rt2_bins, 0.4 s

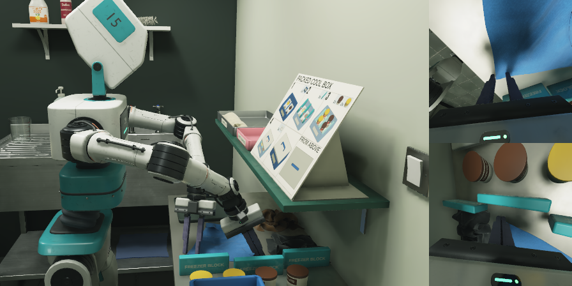R 578 -222 26, 45 2 -89, -89 5 -45, 2. L 362 -148 17, -12 -35 -93, 95 -31 0, 30. Base. Camera 304 -1348 673, 10 97 -24, 99 -10 1

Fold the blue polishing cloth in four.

0 128 128 128 128 128 128 255 128 128 128 128 128 128 208 128 128 128
